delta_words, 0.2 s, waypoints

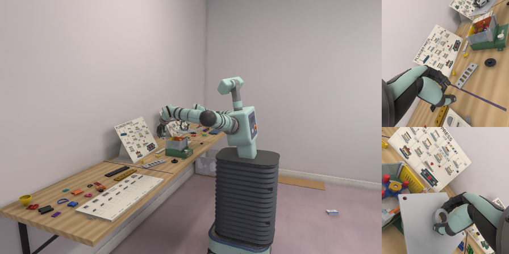R -48 505 2133, 0 100 1, -95 0 32, 31, tips 13 17 105, 20 61 106, 5 61 106. L -183 436 1624, 0 100 0, 62 0 -78, 23, tips 12 -22 105, 20 -57 105, 6 -57 105. Base. Camera 687, 0 22 97, 100 -1 0

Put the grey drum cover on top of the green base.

R left 20 up 13 near 42 tipnear 1 ccw 10 close 15t501516497i499492499m500492498 L right 0 tipaway 0 close 1t500500500m500500500
